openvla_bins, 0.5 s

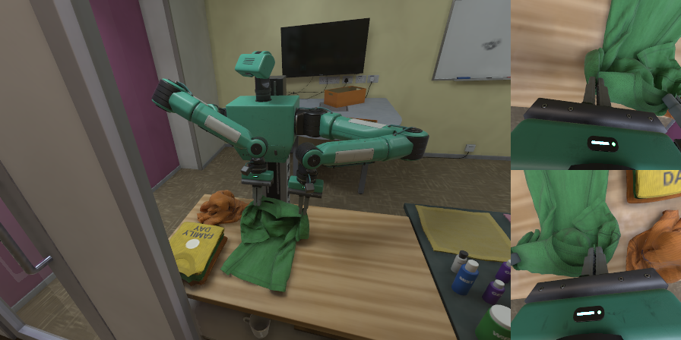R 8 121 903, -1 97 25, -96 -7 27, 3. L 167 143 844, -1 90 43, -96 -13 25, 4. Base. Camera 1458, -7 -88 -48

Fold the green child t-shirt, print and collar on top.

143 120 180 117 128 132 0 143 122 173 126 126 131 0 128 128 128
